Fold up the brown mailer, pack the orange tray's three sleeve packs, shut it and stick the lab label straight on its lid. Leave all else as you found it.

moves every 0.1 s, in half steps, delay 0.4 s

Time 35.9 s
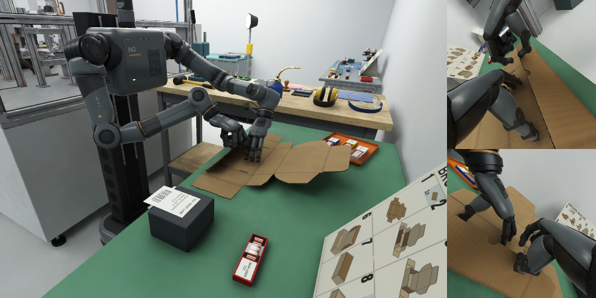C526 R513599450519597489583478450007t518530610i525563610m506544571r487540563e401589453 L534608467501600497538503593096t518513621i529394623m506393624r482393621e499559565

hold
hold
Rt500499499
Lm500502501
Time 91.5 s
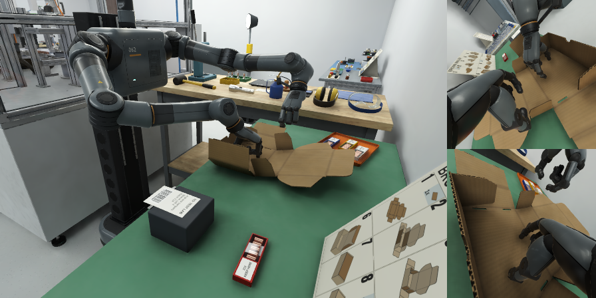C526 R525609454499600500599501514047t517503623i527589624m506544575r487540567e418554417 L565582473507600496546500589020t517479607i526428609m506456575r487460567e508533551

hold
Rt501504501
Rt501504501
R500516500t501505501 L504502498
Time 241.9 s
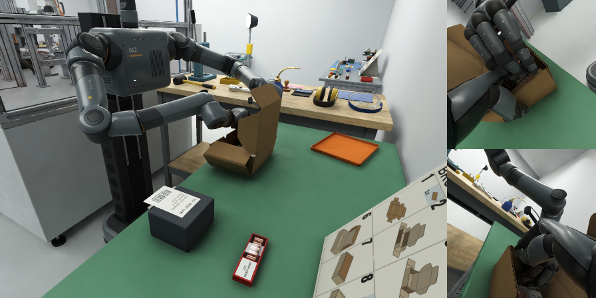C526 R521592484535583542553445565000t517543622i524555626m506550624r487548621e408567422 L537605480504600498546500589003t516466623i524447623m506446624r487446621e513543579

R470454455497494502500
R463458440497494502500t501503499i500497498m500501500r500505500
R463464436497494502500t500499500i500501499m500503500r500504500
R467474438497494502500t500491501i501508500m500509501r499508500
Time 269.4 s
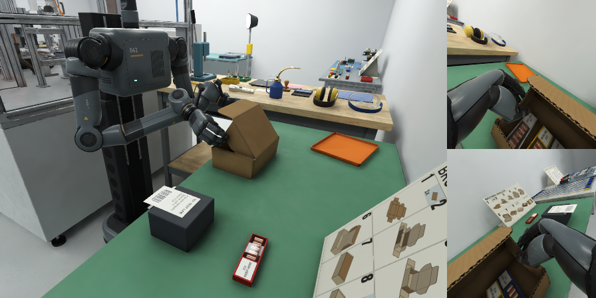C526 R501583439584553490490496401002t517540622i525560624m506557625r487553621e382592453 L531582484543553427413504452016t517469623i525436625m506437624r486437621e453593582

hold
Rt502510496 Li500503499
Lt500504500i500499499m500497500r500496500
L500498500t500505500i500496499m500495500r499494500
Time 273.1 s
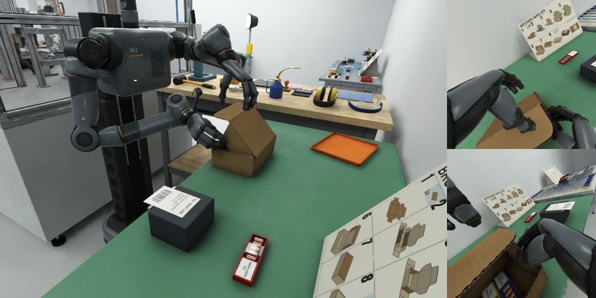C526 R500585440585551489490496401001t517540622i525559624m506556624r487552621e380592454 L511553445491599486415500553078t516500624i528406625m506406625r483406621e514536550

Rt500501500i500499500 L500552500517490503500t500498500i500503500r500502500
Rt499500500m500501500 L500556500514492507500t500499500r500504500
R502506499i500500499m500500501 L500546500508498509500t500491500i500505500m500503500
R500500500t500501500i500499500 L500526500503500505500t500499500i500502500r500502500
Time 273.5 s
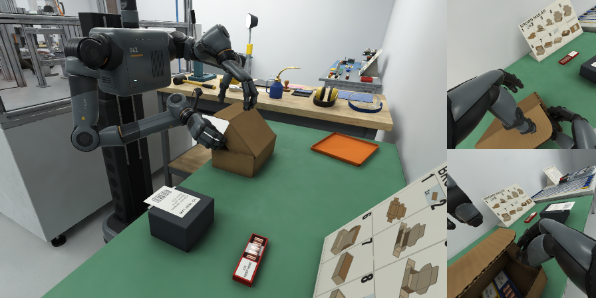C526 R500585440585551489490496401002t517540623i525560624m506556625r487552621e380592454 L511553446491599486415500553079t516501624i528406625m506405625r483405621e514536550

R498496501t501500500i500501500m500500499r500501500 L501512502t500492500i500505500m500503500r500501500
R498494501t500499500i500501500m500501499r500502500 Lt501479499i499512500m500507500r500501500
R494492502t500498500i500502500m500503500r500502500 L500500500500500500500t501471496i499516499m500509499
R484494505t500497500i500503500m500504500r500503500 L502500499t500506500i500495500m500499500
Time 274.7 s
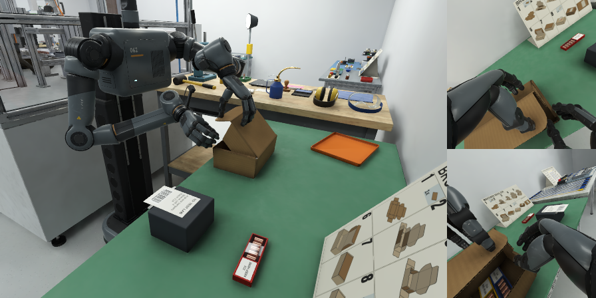C526 R492584443585552490492495401023t517528623i525569625m506567624r486566621e372591454 L511566446486599496413490548072t517500623i527411625m506412624r484411621e513539547

R526500466458444509500t501512497i500495498m500498499r500498500e483422420 Lt501493501
R531500470456444510500t500501500i500499500m500499500e502428430 Lt501493501
R532502469455444508500t501507498i500495499m500497499r500497500e514436441 Lt501493500
R531502467457446507500t499496502i500501501m500499501 Lt501493500
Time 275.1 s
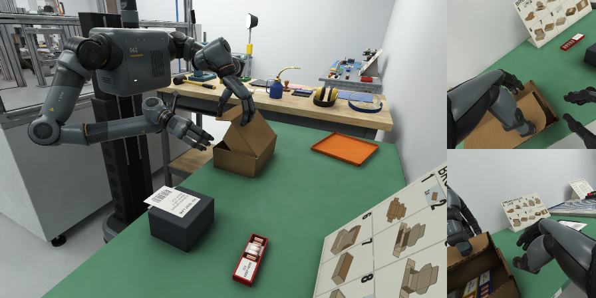C526 R488582431583555503523471407024t517527623i525567625m506567624r486567621e356578435 L510566446486599496413490548075t516503623i527411625m506412624r484411621e513539547

R531500467458446509500t500500501i500500501r500497500
R533500471458446509500t501511497i500494498m500496499
R538502470458444509500t500502500i500496500m500495500r500498500
R548508471461442509500t500505499i500497499m500498499r500498500
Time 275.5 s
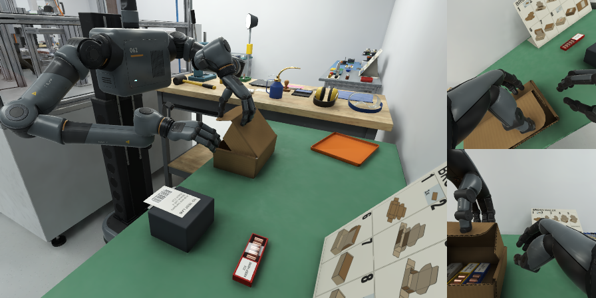C526 R493583425574565518560448439015t517533622i525564624m506565624r486565621e356562420 L510565446486599496413490548070t517498623i527411625m506412624r484411621e513539547

R562516471463442510500t501510497i500494499m500497499r500498500
R582526472467442512500t499496501i500501500m500501500r500498500e643490485 Lt500498501
R595532481471442517500t500502499i500498500m500498500r500498500e669482499
R594534498475448517500t499493503i500502502m500500502e672476518 Le501494502
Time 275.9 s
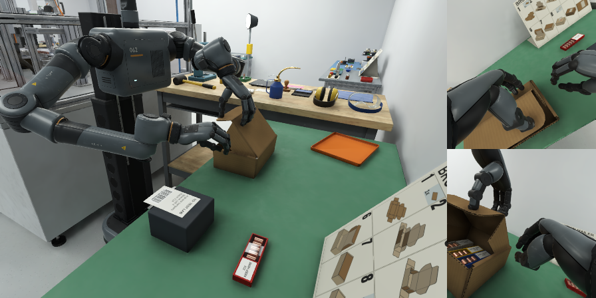C526 R500583419560576523580441487005t518539621i525559623m506561624r486562621e365554411 L510565446486599496413490548067t517494623i527411625m506412624r484411621e513539547

R584532512479458512500t500502500i500499500m500500501e656472536
R564528528486472507500t500495502i500501501m500500501
R544522541492486505500t501504499i500496499m500497499 Lt500498500
R520518542t502515495i499490497m500494498 Lt499499500
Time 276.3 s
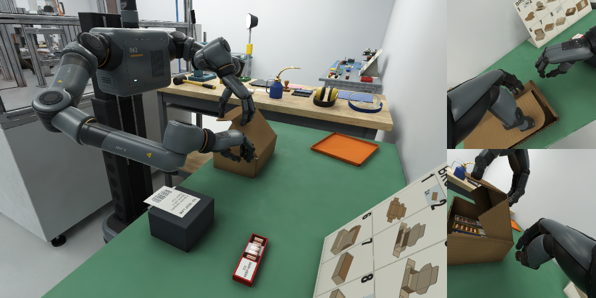C526 R517589413541587527579452538004t517539622i525558623m506560624r486559621e396551408 L510565446486599496413490548066t517494624i527411625m506412624r484411621e513539547

R503510534t500498501i500501500m500499500
R494508520t499494502
R492504510m500502501
Rt500496501i500503501 Lt500498500
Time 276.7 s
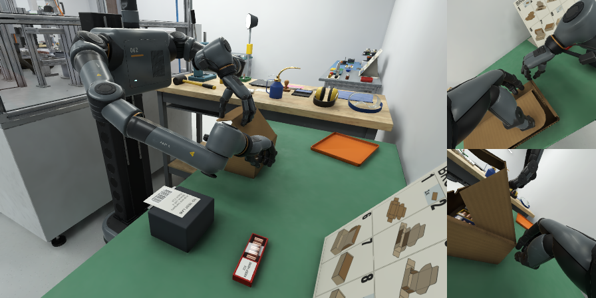C526 R531596420528593525570462561004t517538623i524557624m506559625r486558621e422547416 L510565446486599496413490548066t518494624i527411625m506412624r484411621e513539547

Rt500497501
Lt501498500
Rt500499500
Rt500501500 Li500501500r500501500
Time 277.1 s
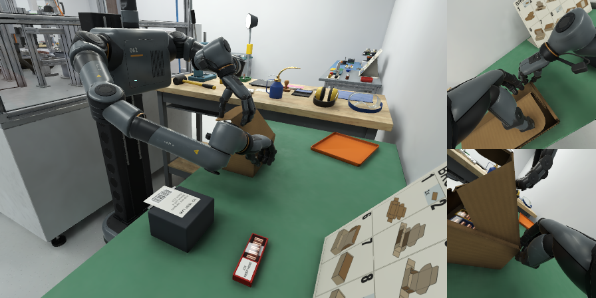C526 R531597424528593525570463561004t517537623i524557624m506558625r486558621e420548416 L510565446486599496413490548068t516496624i527411625m506412624r484411621e513539547

L501508502500496500500t501495500i500502500m500502500
Ri500500501 L501516502500492500500t501488500i500506500m500504500r500504500
L503520501498494497500t502476499i499512500m500507500
L503520498496498493500t502470496i499516499m500509499r501507500
Ri500499499 L503520501493500486500t501481498i499509499
L501520502489500476500i499510499m500512499r501508500
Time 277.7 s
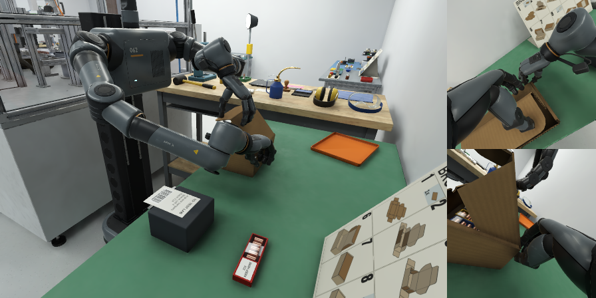C526 R531597424528593525570463561007t516535624i525558625m506558625r486558621e420548416 L510566446486599496412490547067t516496624i527412625m506412624r484412621e513539547

Rt501501499i500499499 L499520503487500473500t500495499i500506499r501509500
L499520503486500476500t499500500i500501500m500505500
Ri500499500 L501516502492500484500i500498500m500501500
Ri500499500 Lt500497500
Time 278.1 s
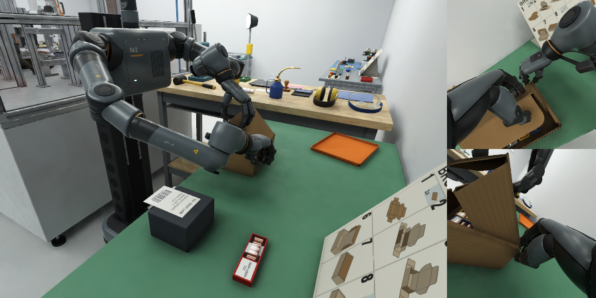C526 R531597424528593525570463561007t516535624i525559625m506558625r486558621e420548416 L511569446492599492411497545042t517480623i526423625m506419624r484418621e513541549

Lt500501500i500497500m500497501r500497500
R499502503500498500500i500498499
Lt500499500
L503504501
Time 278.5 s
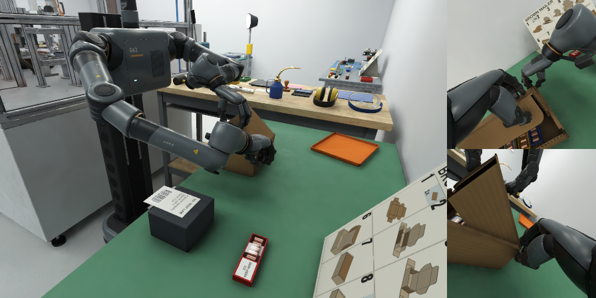C526 R531597424528593525570463561006t517536623i525558625m506558625r486558621e420548416 L511572446509598483412516545040t517483623i526426624m506426624r485427621e512543551

R498502501500500500500 L501504502499500498500t500498500i500501500m500501500
Rt500500501i500499500 L493518507493500486500t500493500i500502500m500502500r500505500
L484534513487500473500t500491499i500503500
L484538513484500472500e495518515
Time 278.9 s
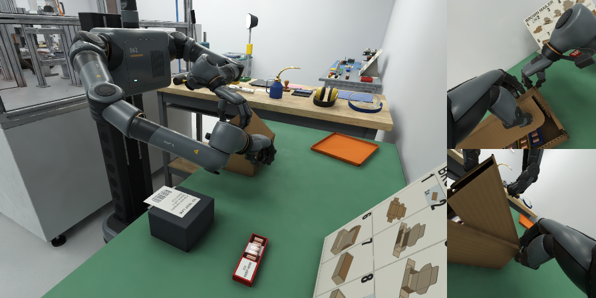C526 R531597424528593525570463561006t517536623i524558624m506558625r486558621e420548416 L511572446510598483412516545046t517486623i526424624m506423625r485424621e512543551

L488534510487500477500
L493532507491500482500t500495500r500501500
Rt501501499 L494530506492498484500
L494526506494498487500
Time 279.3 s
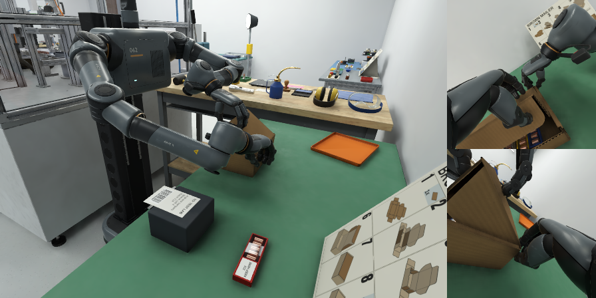C526 R531597424528593525570463561006t517535624i524558625m506558625r486558621e420548416 L509575447519596479414527544043t517484623i526425624m506425625r485428621e512546553

L496522505
L496514505504500507500t500497499i500499500m500499499r500500499
L494506506512500521500t499498500i500498501m500499500r500498500
L494502506519500536500t499505500i501491501m500494500r499493500e504492502
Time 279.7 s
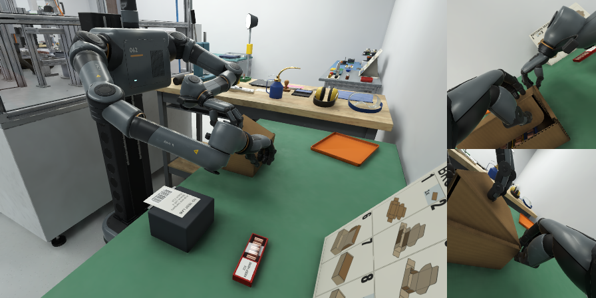C526 R531597424528593525570463561006t517536624i524558625m506558625r486558621e420548416 L507581448533590471420543541040t518483623i526426624m506425625r485428621e511549554

L495502503522500545500t499501500i500496500m500499500r500496500e505488497
L495502503522500545500t500507500i501493500m500494500r499491500
L497504502520500542500i500495500m500495500
L497508499519500536500
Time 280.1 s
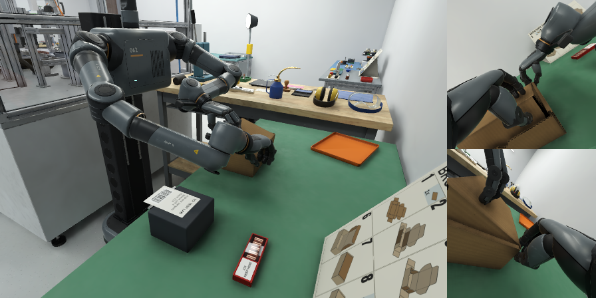C526 R531597424528593525570463561005t517536623i524558625m506558625r486558621e420548416 L505583449530592474418539542045t517485623i526425625m506422625r485425621e510551554

Rt499500500 L499512498514500529500
L500514500509500518500
L498516501
L498514501501500502500m500502500
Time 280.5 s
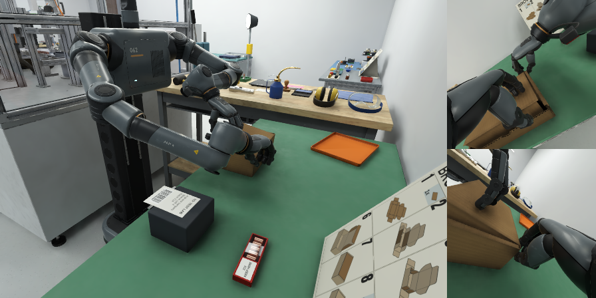C526 R531598425528593525570463561005t517536623i524557625m506558625r486558621e420548416 L503584451498599489411503545057t517490624i527417625m506415624r484416621e511549553

L498512501
Ri500501500 L498510501m500503501
hold
L498502501m500503501
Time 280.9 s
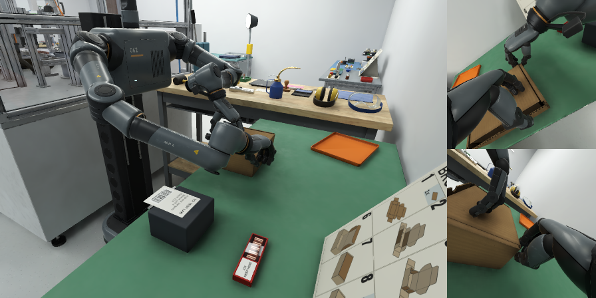C526 R531598424528593525570463561005t517536623i524557624m506558625r486558621e420548416 L502587451484599497412487545061t517491624i527415625m506412624r484415621e510549552

L498492501500500500500t500499500i500501500r500502500
L503476498496498493500t500496500m500501500e507484500
L509462496492498488500t501490500i500504500m500501500e508480502
L506472498494500492500t500499500i500501500
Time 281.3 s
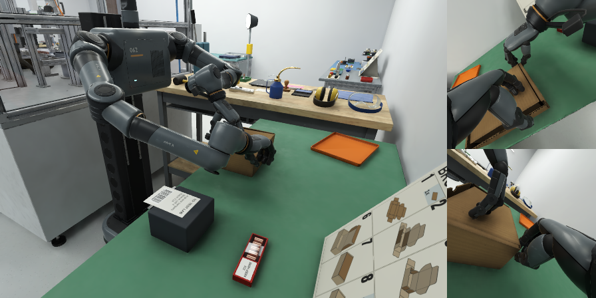C526 R531598424528593525570463561005t516536623i524558624m506558625r486558621e420548416 L503587451485599496412488545061t517491624i527415625m506413624r484415621e510550552

L502488499t500503500
L500498500499500498500
hold
hold
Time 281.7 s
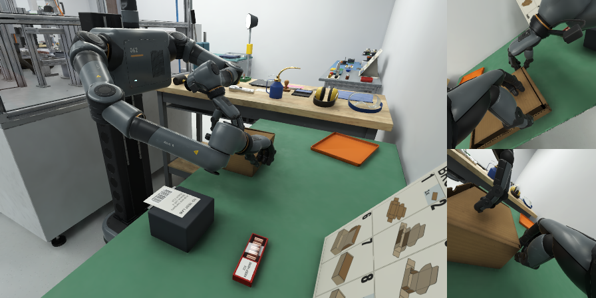C526 R531598424528593525570463561005t516536623i524558624m506558625r486558621e420548416 L503583450489599494411493545055t517487624i527417625m506415625r484416621e511547552

R495482474 L524486518501514497500t500498500i500501500m500502500r500502500
R486464447t500498500i500501500m500501500r500501500 L551474538498528494500t500493500i499507500m500508500r501507500
R465450437503508493500 L571468554494540492500t500493500i499508500m500508500r501508500
R442442440509518485500t500497500i500503500m500503500r500503500 L583468565493550490500t500492499i500504499m500502499
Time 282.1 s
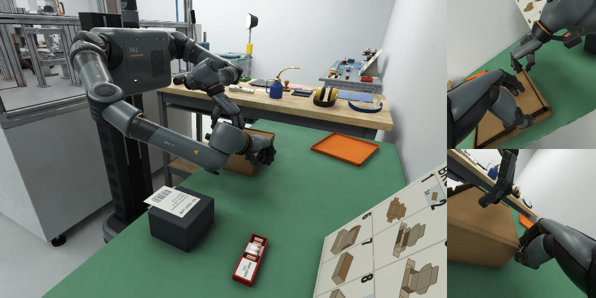C526 R531598424528593525570463561005t516536623i524558625m506558625r486558621e420548416 L504581450491599493411495545057t517490624i527417625m506416625r484416621e511547552

R420446455517528475500t500495500i500505500m500505500r500505500 L587474567493556490500t500499500i500502500m500502500r500502500
R404452467521538467500t500497500i500503500m500503500r500503500 L588482569493558490500t500496500i499506500m500507500r501506500e493450610
R395462476520540465500t500494500i501506500m500506500r499506500 L591492569492560488500t500492500i499512500m500511500r501511500e488444594
R392470478516540466500t500497500i500502500m500503500r500502500 L592500571492560488500t500496500i499506500m500505500r501506500e483454573
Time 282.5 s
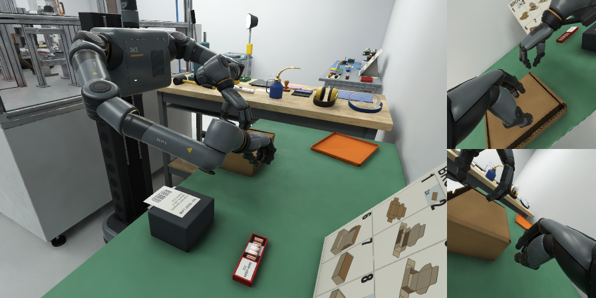C526 R527591415531592525570461559007t516535623i525559624m506558625r486559621e416546412 L514577457494600493421499561046t517485624i526423625m506422625r485422621e514543565

R385478475511538466500t500494500i501506500m500506500r499506500 L585504564492554488500t500497500i499506500m500505500r501506499e488462547
R381484473508536468500t501497500i500502500m500502500r500502500 L568504549493542490500t500497500i499506500m500505500r501506499
R379488469507534471500t501494500i501506500m500506500r499506500 L536500526497524495500
R377490466507536471500t500498500i500502500m500502500r500502500 Lt500496500i499506500m500505500r500505500
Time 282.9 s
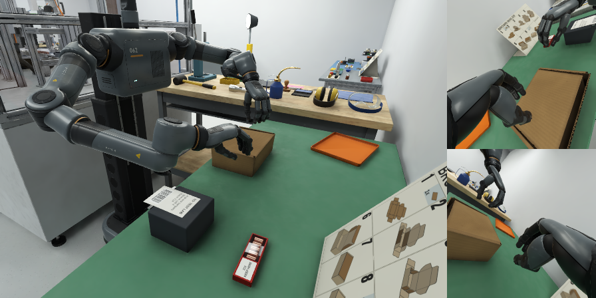C526 R509580407556579524571439534017t516530623i525563624m506563625r486564621e382552408 L533573472499600490456508589033t517479623i526430625m506429625r485430622e513533589

R382498463504540473500t500495500i500505500m500505500r500505500 L500500500t500496500i499506500m500505500r500504500
R385510460502544477500e447566645 L500500500502500499500t500496500i499506500m500505500r500504500
R392526456500550481500e476564652 Lt500495500i499507499m500505500r500504500
R399538452497554485500 Lt500495500i499506499m500505500r500504500
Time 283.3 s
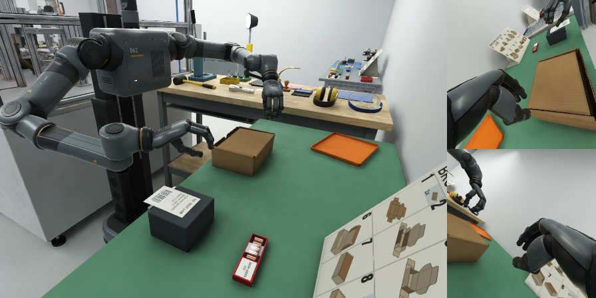C526 R483575400578562510561422511027t517525623i525568624m506568625r485569621e352564423 L547574483502599485486515598022t517475623i525438625m506436624r486438621e511527596

R413540455498550489500 Lt500495500m500505500r500504500
R433534463499540491500 Lt500495500m500505500r500505500
R462520479499524496500 Lt500495500m500504500
R488508493 Lt500495500
